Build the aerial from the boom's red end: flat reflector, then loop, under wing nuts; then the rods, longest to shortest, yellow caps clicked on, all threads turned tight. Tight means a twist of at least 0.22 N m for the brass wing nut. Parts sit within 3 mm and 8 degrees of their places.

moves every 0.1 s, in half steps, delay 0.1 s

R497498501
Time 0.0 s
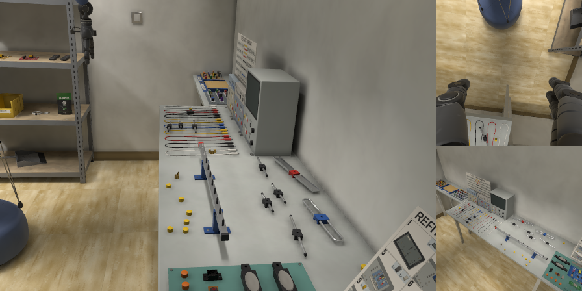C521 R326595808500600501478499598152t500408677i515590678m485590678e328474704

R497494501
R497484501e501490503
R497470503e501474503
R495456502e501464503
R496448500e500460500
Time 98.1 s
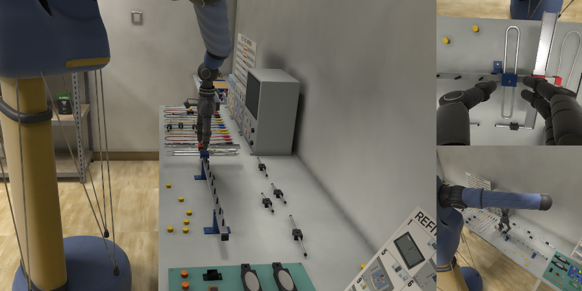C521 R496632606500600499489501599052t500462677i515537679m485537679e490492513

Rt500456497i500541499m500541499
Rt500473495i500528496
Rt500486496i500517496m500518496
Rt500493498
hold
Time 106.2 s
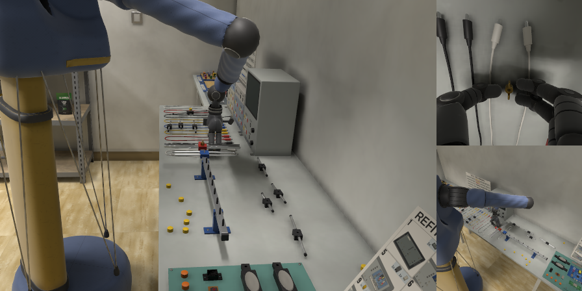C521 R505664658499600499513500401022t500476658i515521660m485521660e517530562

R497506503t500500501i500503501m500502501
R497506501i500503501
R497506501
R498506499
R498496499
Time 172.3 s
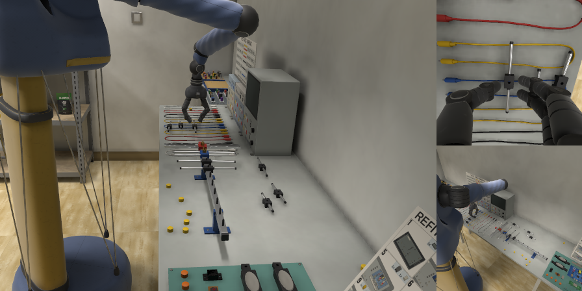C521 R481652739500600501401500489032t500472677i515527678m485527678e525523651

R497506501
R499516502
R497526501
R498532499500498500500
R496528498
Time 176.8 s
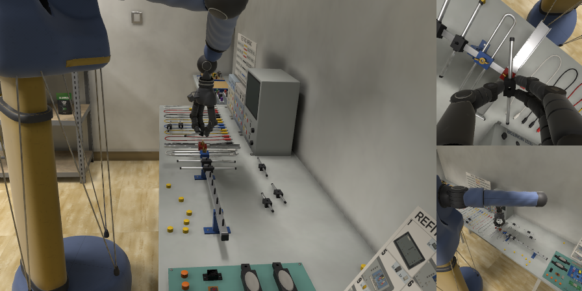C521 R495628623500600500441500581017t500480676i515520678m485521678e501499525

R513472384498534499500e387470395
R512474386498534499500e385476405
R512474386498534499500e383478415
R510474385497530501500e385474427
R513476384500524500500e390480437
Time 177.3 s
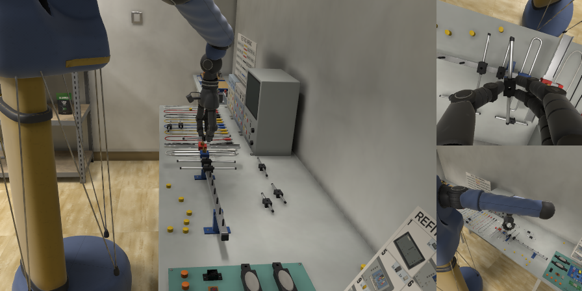C521 R499622591500600500470500595017t500480676i515520678m485521678e470491498

R512490386500518500500e397478447
R512510392498514499500e418484462
R507546414498510499500e459496483
R505574441e493504497
R504568474e517506507
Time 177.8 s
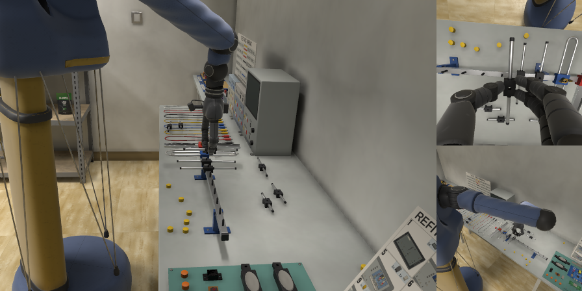C521 R502624561499600500487500599017t500480676i515520678m485521678e446486485

R500550494e524508510
R497524501
hold
hold
hold
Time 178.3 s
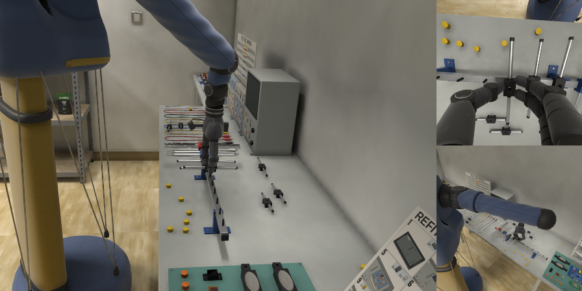C521 R503636557499600500487500599017t500480676i515520678m485521678e449487486

hold
hold
R501498503
R500498504
hold
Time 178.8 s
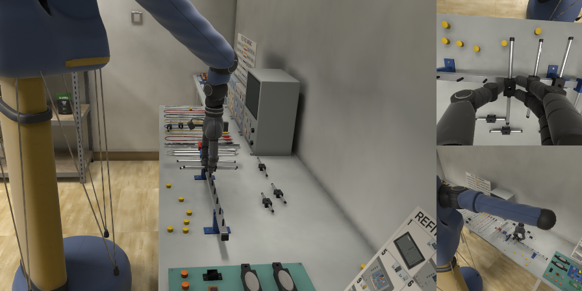C521 R503636557499600500487500599017t500480676i515520678m485521678e449487486

hold
hold
R497498501500502500500
R496502498500504500500
R496506498
R497508501
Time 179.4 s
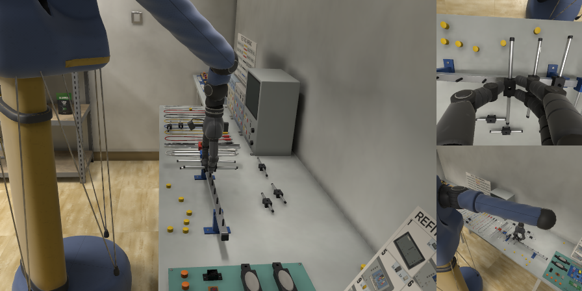C521 R503636557499600500489500599017t500480676i515520678m485521678e449487487

R497508501
R497506501
R497506501
R497506501
R497506501
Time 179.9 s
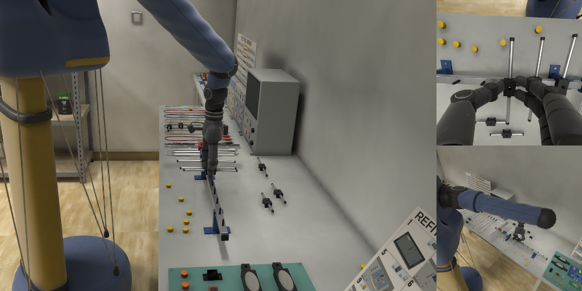C521 R503639557499600500489500599017t500480676i515520678m485521678e451487487

R497506501t500523490m500481492
R499506502
R499506502
R497504501
hold
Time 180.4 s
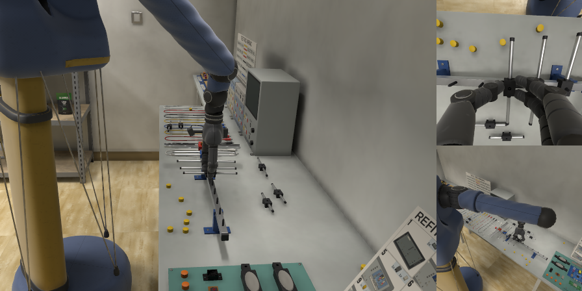C521 R503642557499600500489500599017t500480676i515520678m485520677e453488488

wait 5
R498496499
hold
hold
R497500501t500517493i500485494m500486495
Rt500506498i500495498m500495498
Rt500499500i500501500m500501500
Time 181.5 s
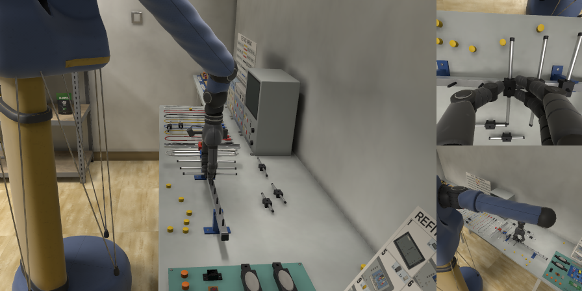C521 R502642557499600500489500599017t500480676i515520678m485520677e453488488

Rt500498500i500502500m500502500
Rt500497500i500503500m500503500
R497494501t500496500i500504500m500504500
R497484501t500495500i500504500m500505500e489502495
R497472501m500502500e480502490
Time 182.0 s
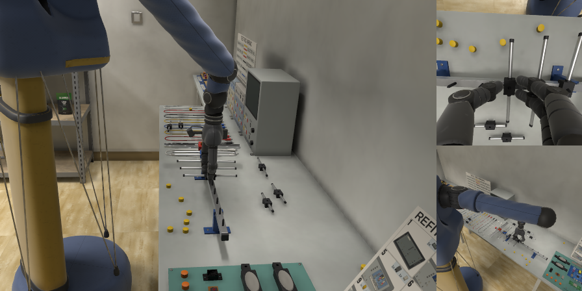C521 R502642557499600500489500599025t500476676i515524678m485524678e453488488

R497462501501500498500m500501500
R497462501
R497478501
hold
hold
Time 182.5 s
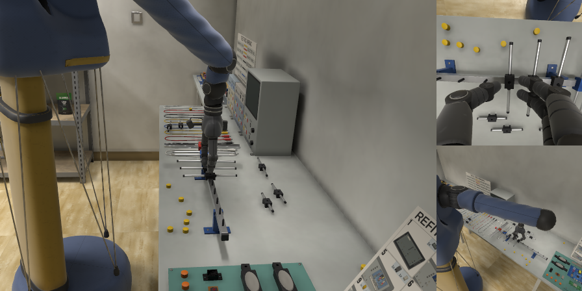C521 R502634557500600500489500599032t500472676i515527678m485527678e447487486

hold
Rt500499500i500501500
Rt500490503i500509502m500509503
Rt500474507i500526505m500529506
Rt500451503i500547503m500550503
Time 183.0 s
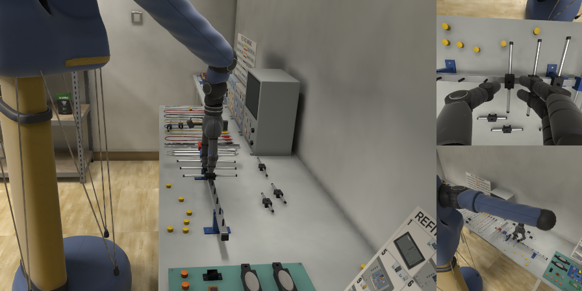C521 R502634557500600500489500599037t500469677i515529679m485529679e447487486

Rt500450497i500548498m500550497
Rt500464494m500531495
Rt500483495i500520495m500517495
Rt500493498
hold
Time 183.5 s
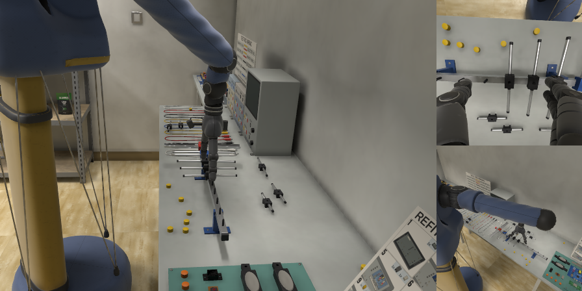C521 R502634557500600500489500599152t500410678i515585679m485586679e447487486

Rt500504500i500496500m500496500
R497492501t500513500i500488500m500488500
R497484501500498500500i500488500m500488500
R497480501500490500500t500509499i500490499m500489499
R492482499498482499500t500507499i500489499m500489499
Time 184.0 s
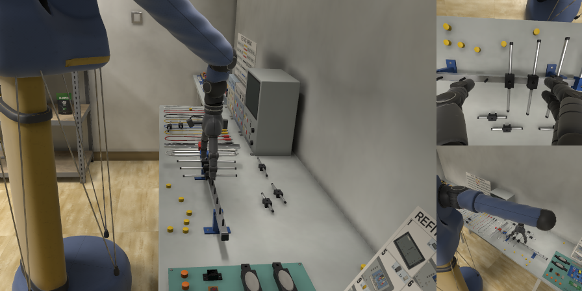C521 R502633557500600500488500599137t500419677i515579679m485579678e446486485

R481484494498474499500t500506500i500489500m500488500e480494492
R471488490500466500500t500506500i500488500m500487500e471494490
R464498487500464500500t500507500i500487500m500487500e472490489
R459506485500462500500t500508500i500488500m500488500e475494492
R457514484500460500500t500508499i500488500m500487500
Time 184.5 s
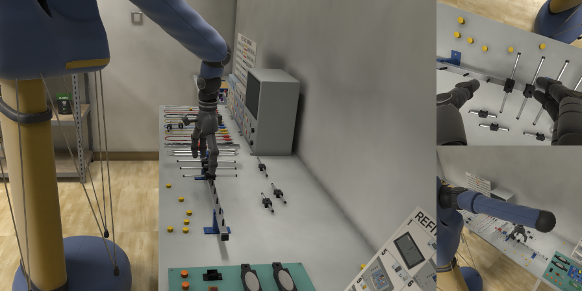C521 R497631555500600500463501593108t500429677i515561678m485560678e441484483

R453524483500460500500t500509500i500488498m500488497
R454528485502462501500t500510500i500488493m500488491
R456538486502462501500t500510500i500488487m500487483e489498495
R464542487500462500500t500510500i500487485m500488486e502510501
R471546490500462500500t500510497i500489490m500489492
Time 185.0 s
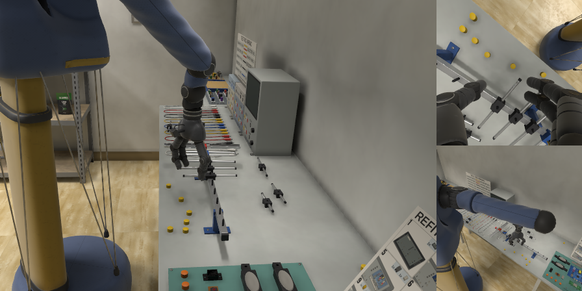C521 R485638550500600500431500572073t500444677i515541671m485539668e436481482

R479548493500462500500t500512490i500490495m500490498
R484546496500462500500t500512485i500491498m500494499
R488548497500464500500t500512486m500495500
R494544500500468500500t500510492i500496500m500497500
R496534500501476498500t500508496e546502519
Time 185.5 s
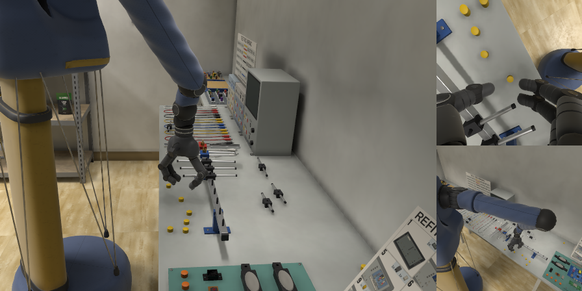C521 R479652548500600500409500542039t500463662i515525660m485526660e444483484

R498524499501486498500t500506499e545496521
R497518501500494500500t500505500m500499500e540498519
R499514502500498500500e531504515
R499506502t500504499i500498499m500498499e517498507
Rt500502500i500499500m500499500e507500503
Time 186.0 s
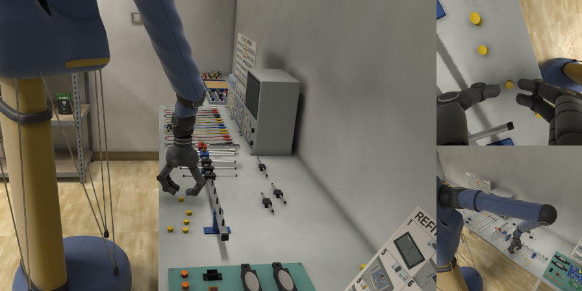C521 R479660548500600500405500530027t500473659i515524660m485523660e454483489

R497498501t500501499i500498499m500499499
Rt500501500i500501500m500501500
Ri500501500
R499502502t500500501e514502508
R499506502e523498512
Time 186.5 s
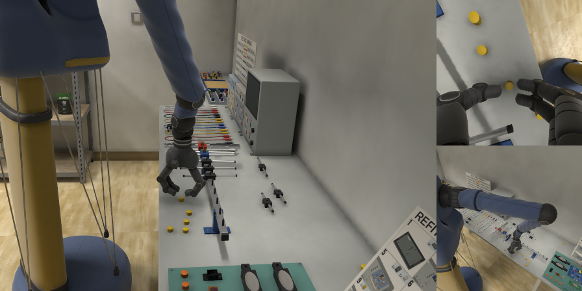C521 R479660548501600500405501530024t500476658i515523660m485523660e455483489

R497508501e525496513
R498508499e530500517
R498510499e528502516
R499508502e526502515
R499508502e526502515
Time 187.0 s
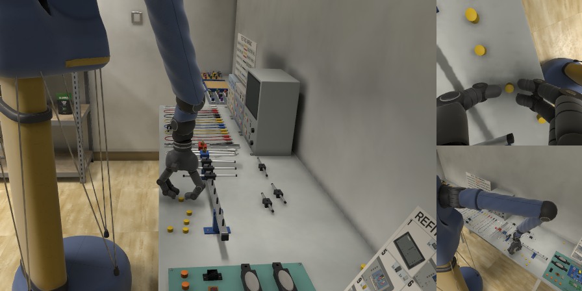C521 R479663548500600500405500530025t500475659i515523660m485523660e461482493

R497508501e524502514
R497508501e523504514
R499510502e523506514
R498508499e521502513
R497508501e521504513
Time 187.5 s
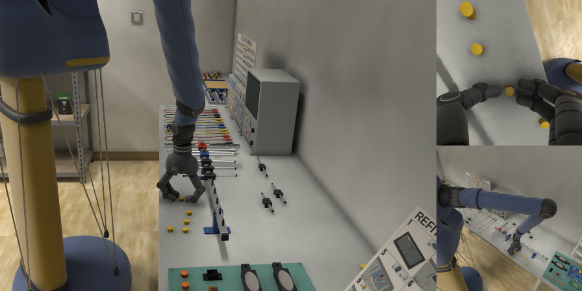C521 R479667548500600500405500530025t500475659i515523660m485523660e467483496

R497498501e504500502
Ri500500501m500500501
hold
hold
hold
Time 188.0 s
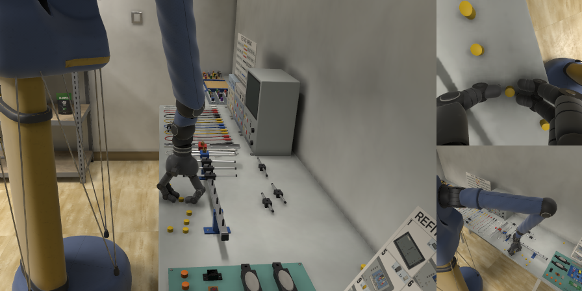C521 R479667548501600500405501530025t500475659i515523660m485523660e468483497

hold
Rt500501500i500499500m500499500
Rt500505500i500495500m500495500
hold
Rt500504500i500495500m500495500
Rt500503500i500495500m500495500
Rt500503500i500495500m500495500
Rt500503500i500495500m500495500
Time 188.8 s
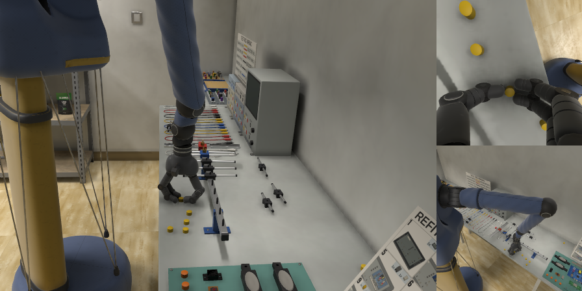C521 R479667548501600500405501530013t500481659i515517660m485517660e468483497

Rt500501500i500495500m500499500
Rt500499500i500495500m500501500
Ri500495500
Rt500501500i500500499m500499500
Rt500503499i500500499m500497499
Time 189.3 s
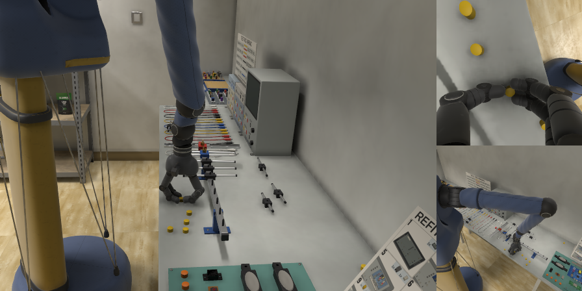C521 R479667548501600500405501530008t500481659i515509660m485515660e468483497

hold
R497492501
R497480501
R499462502500498500500
R499446502
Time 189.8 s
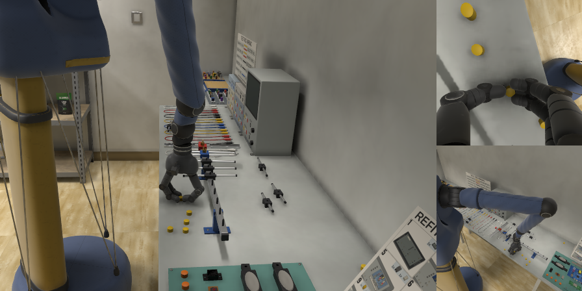C521 R479665548500600500405500530006t500483658i515510659m485514660e467482496

R497428501500498500500
R497408501500496500500m500497499e430450469
R501394509499496502500t500502499i500499500e429452473
R508388523499496502500t500503499m500496499e439454479
R523404549500496500500m500496498e474476494
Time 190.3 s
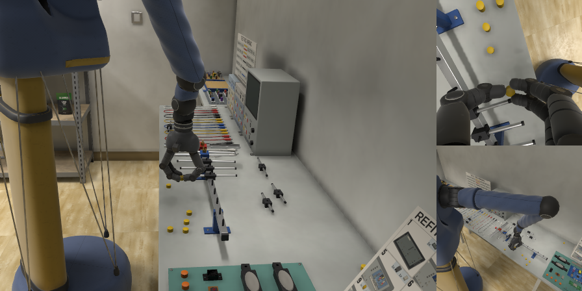C521 R479644549500600500404500527006t500483658i515510659m485514660e451469489

R541434580500496500500i500498499e524508510
R553472602499496502500t500503499m500495498e570542524
R558502611499496502500e597564538
R557520610500496500500e604568547
R550528605500496500500e600568552
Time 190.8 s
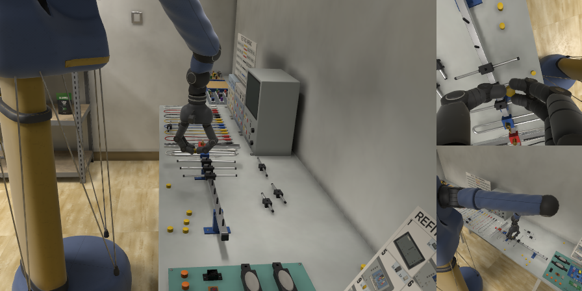C521 R490630569500600500403500524005t500484658i515509659m485514660e459473492

R535528577
R518528546
R503520519
hold
hold
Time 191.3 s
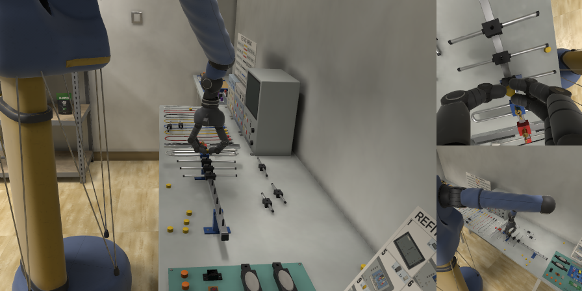C521 R499638587499600500402499522004t500484658i515508659m485514661e477485503

hold
hold
R500500500
R501504498
R499506497
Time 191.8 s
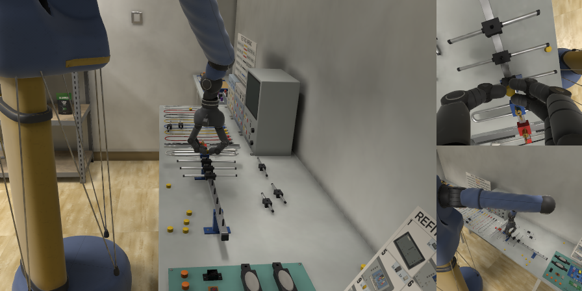C521 R499638587500600500402500522004t500484658i515508659m485514661e477486503

R499508497
R498508499
R497506501
R496506500
R496506500
